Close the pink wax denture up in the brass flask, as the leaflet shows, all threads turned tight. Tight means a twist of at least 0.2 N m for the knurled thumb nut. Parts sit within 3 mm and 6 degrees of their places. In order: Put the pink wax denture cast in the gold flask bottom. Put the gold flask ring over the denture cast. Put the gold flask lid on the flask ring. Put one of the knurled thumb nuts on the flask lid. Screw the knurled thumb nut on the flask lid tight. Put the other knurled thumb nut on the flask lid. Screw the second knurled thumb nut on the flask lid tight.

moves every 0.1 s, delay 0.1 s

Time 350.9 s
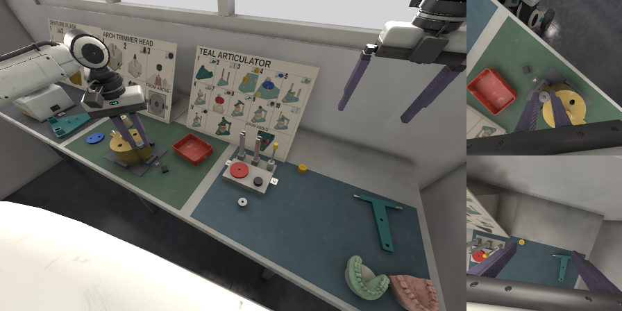C548 R585565342500600500593500464128e593513268 L427600350500600499404500473026e378541294

L501500500500542500500
L501500500500542499500e498496499
L501500500500542499500
L501500500500528499500
L500500500500511500500
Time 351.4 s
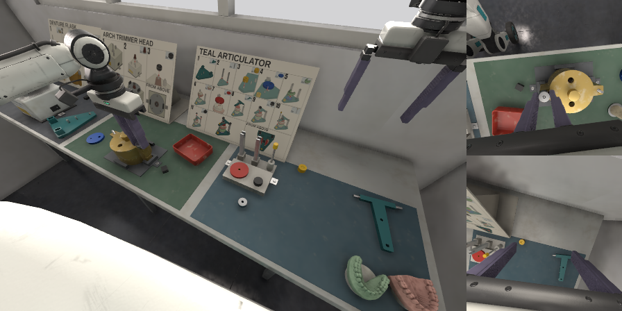C548 R585565342500600500593500464128e593513268 L427600350500600500411500546026e378540294

hold
hold
L500500499500501500517
hold
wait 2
L500500500
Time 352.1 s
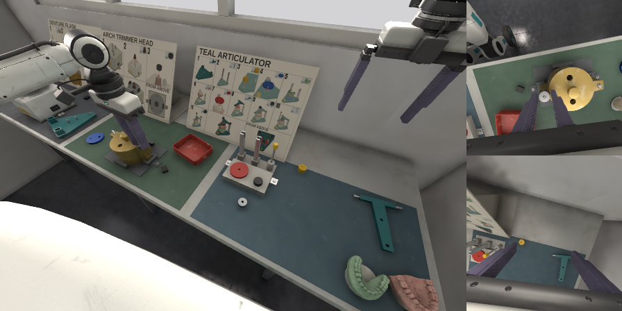C548 R585565342500600500593500464128e593513268 L427600350500600500414500550041e378540294

hold
L501496500500499500500
L505485498500495500500
L515478493500486500500
L532482484500473500500
L546490477500463500500
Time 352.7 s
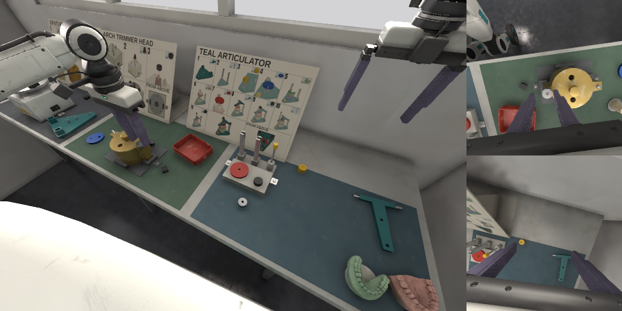C548 R585565342500600500593500464128e593513268 L430594348500600500409500542042e379540295

L550496475500458500500
L549500475499455500500
L548502476499453500500e523502524
L547503476500451500500
L547505476500451500500
